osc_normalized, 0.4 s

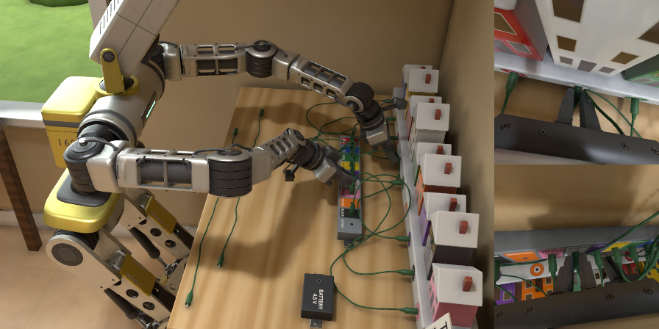R 594 55 48, 73 26 -64, -34 94 0, 11. L 713 179 37, 52 0 -85, 0 -100 0, 11. Base. Camera 509 -1078 951, -12 78 -61, 99 14 -2

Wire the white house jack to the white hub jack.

[0.003, -0.002, 0.019, 0.005, -0.005, 0.001, 0.60, -0.012, -0.002, 0.000, 0.002, 0.007, 0.000, 0.51, 0.000, 0.000, 0.000]
